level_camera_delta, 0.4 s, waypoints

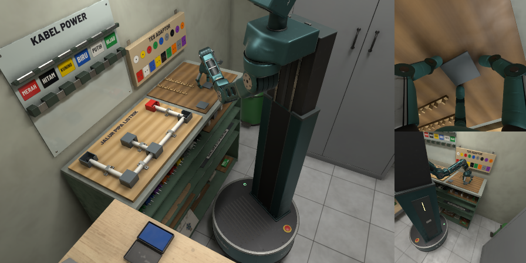R 7 948 1417, 0 100 0, -6 0 -100, 73, tips 0 -44 153, 39 22 153, -39 23 152. Base. Camera 1823, -4 68 73, 100 6 0

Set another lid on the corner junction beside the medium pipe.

R500500500500500500474t500512498i487492498m513492498 B500500500
